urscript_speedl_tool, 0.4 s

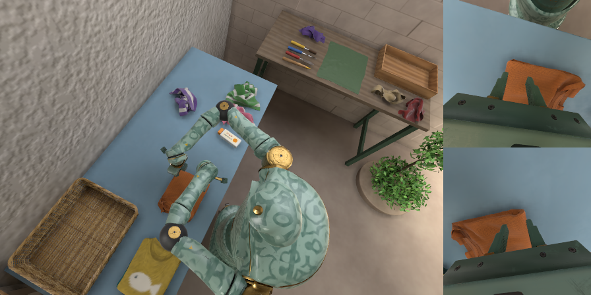R -92 1069 367, 1 100 1, 43 -1 90, 39. L 43 1066 297, 1 100 1, -43 1 -90, 38. Base. Camera 1148, 11 90 43, 99 -12 0

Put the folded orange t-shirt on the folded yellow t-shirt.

speedl(in_tool([0.001, 0.008, 0.000, 0.02, 0.00, 0.00]), a=5) # right
rq_move(166) # right
speedl(in_tool([0.000, -0.010, -0.001, -0.01, -0.01, 0.00]), a=5) # left
rq_move(167) # left
set_base([0.000, 0.000, 0.000])
